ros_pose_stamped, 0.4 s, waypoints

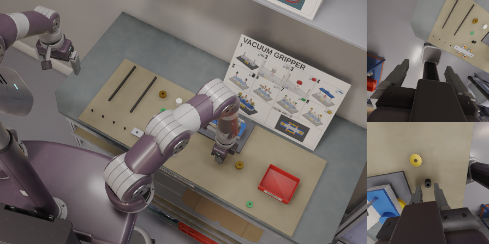R 367 -414 63, 0 0 -100, -97 25 0, 32. L 396 142 370, 0 0 -100, 0 -100 0, 94. Base. Camera -349 -407 1627, 46 9 -88, 25 -97 3
right_pose: {position: {x: 0.3673, y: -0.4136, z: 0.0630}, orientation: {x: 0.611, y: -0.791, z: 0.000, w: 0.002}}
right_gripper: {position: 0.0322}
left_pose: {position: {x: 0.3964, y: 0.1415, z: 0.3699}, orientation: {x: 1.000, y: 0.000, z: 0.002, w: 0.001}}
left_gripper: {position: 0.0940}
base: {forward: 0.0000, left: 0.0000, turn_left: 0.000}

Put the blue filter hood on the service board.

right_pose: {position: {x: 0.4105, y: -0.4040, z: 0.1407}, orientation: {x: 0.611, y: -0.791, z: 0.002, w: 0.001}}
right_gripper: {position: 0.0652}
left_pose: {position: {x: 0.3962, y: 0.1419, z: 0.3700}, orientation: {x: 1.000, y: 0.000, z: 0.002, w: 0.002}}
